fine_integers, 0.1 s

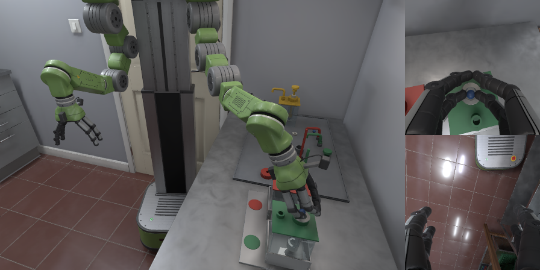R 373 -266 972, 0 0 -100, 0 100 0, 126, tips 18 -74 147, 18 74 147, -18 74 147, -18 -74 147. L 702 482 988, 23 47 -85, 91 -42 0, 0, tips 19 7 146, 18 -7 146, -18 -17 147, -18 11 147. Base. Camera 1124 243 1454, -85 -4 -52, -4 100 -1
37326,-26591,97207,-2,-31400,0,12610,1844,-7383,14667,1842,7364,14673,-1842,7365,14673,-1842,-7365,14673,70240,48176,98792,-23384,-14887,-6679,0,1852,660,14594,1842,-677,14580,-1842,-1652,14705,-1842,1137,14664,0,0,0

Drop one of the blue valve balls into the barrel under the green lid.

37334,-26579,97208,-2,-31405,17,12610,1844,-7381,14668,1842,7362,14674,-1842,7362,14675,-1842,-7362,14675,70250,48194,98771,-23382,-14888,-6680,1623,1852,1860,14694,1842,-1777,14680,-1842,-1852,14705,-1842,1837,14664,-2,3,0
